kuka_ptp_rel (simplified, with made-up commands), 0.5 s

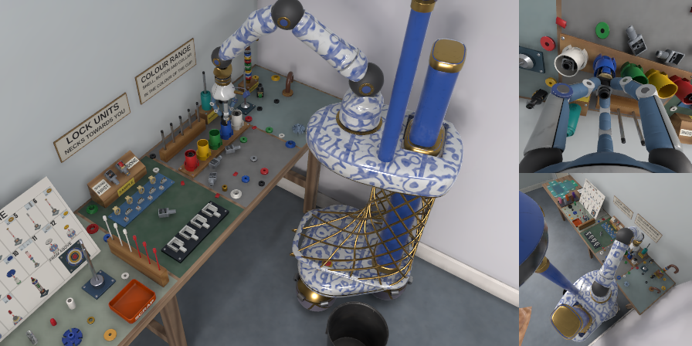R joints -12 45 -13 95 14 41 -68, 559 26 124, 1 0 -100, 49 87 1, 19, tips 0 -17 147, 14 9 147, -16 8 147. Torso joints 585. Base. Camera -87 1408 1376, 24 -65 -72, -94 -34 0

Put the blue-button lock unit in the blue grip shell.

PTP_REL {A1 0.48, A2 2.08, A3 0.71, A4 -0.01, A5 0.33, A6 -2.12, A7 -0.25}
GRIP(3.7)
